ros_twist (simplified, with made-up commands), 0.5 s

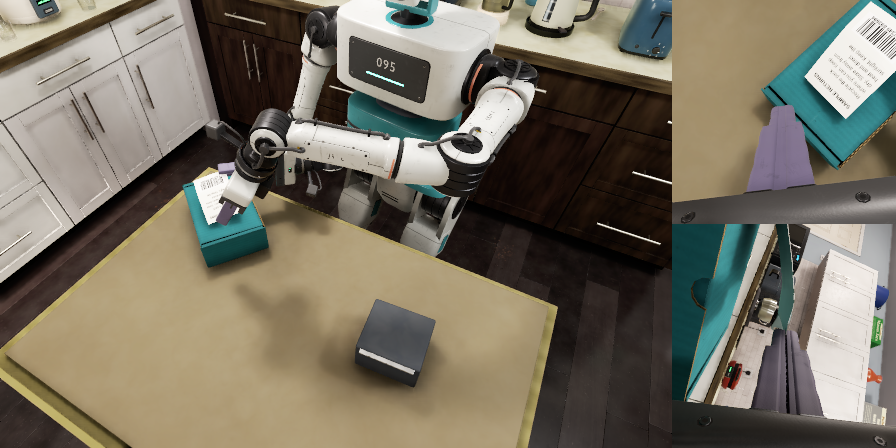R 466 -219 998, 79 -61 4, 12 21 97, 0. L 573 -92 1013, 23 -45 -87, -89 -45 0, 0. Base. Camera 879 444 1632, -52 -42 -75, -62 78 0

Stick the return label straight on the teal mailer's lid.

right_twist: {linear: {x: -0.011, y: -0.014, z: -0.064}, angular: {x: 0.00, y: -0.01, z: -0.01}}
right_gripper: {position: 0.000}
left_twist: {linear: {x: -0.069, y: -0.129, z: -0.082}, angular: {x: 0.00, y: 0.00, z: 0.02}}
left_gripper: {position: 0.000}
cmd_vel: {linear: {x: 0.000, y: 0.000}, angular: {z: 0.000}}
